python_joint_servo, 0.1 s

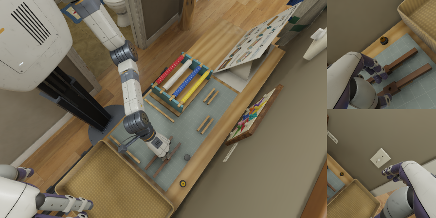R joints 102 63 -67 129 -98 97 -117, 445 -231 520, 0 0 -100, 100 0 0, 96, tips 15 -12 123, 21 106 124, 4 106 125, -13 107 122, -28 104 102. L joints 24 2 -52 82 -4 -67 42, 523 -63 59, 0 0 -100, -97 23 0, 27, tips 15 -26 124, 24 -67 125, 6 -68 125, -10 -40 66, -21 -39 59. Torso joints 905. Base. Camera 593 -128 802, -18 32 -93, 90 44 -2
right.servo_j([1.777, 1.104, -1.168, 2.255, -1.718, 1.696, -2.039])
right.gripper.move(0.096)
right.move_thumb(0.015, -0.012, 0.123)
right.move_index(0.021, 0.106, 0.124)
right.move_middle(0.004, 0.106, 0.125)
right.move_ring(-0.013, 0.107, 0.122)
right.move_little(-0.028, 0.104, 0.102)
left.servo_j([0.420, 0.035, -0.909, 1.439, -0.064, -1.174, 0.733])
left.gripper.move(0.027)
left.move_thumb(0.015, -0.026, 0.124)
left.move_index(0.024, -0.067, 0.125)
left.move_middle(0.006, -0.068, 0.125)
left.move_ring(-0.010, -0.040, 0.066)
left.move_little(-0.021, -0.039, 0.059)
torso.move(0.905)
base.move(0.000, 0.000, 0.000)

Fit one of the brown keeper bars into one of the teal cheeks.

right.servo_j([1.777, 1.102, -1.168, 2.255, -1.718, 1.697, -2.038])
left.servo_j([0.415, 0.033, -0.913, 1.392, -0.068, -1.122, 0.733])
left.move_middle(0.006, -0.067, 0.125)
left.move_little(-0.022, -0.039, 0.059)
